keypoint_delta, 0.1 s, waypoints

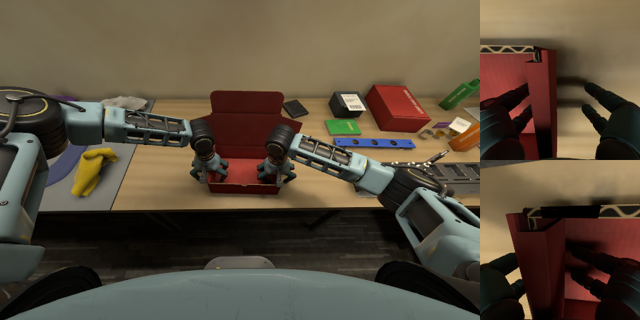R 134 582 310, 11 99 1, -99 11 3, 42, tips 19 -36 120, 19 23 114, -19 23 114, -19 -32 119. L -107 572 317, 0 100 0, -100 0 4, 68, tips 19 42 127, 19 -42 127, -19 -42 127, -19 42 127. Base. Head -1 56. Camera 585, 0 83 56, 100 0 0

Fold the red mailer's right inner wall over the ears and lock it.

R508466501515507498440497500t500492511i500531518m500530518r500488511 L506511499486496501494503500t500499499i500498502m500502501r500500500 E504497
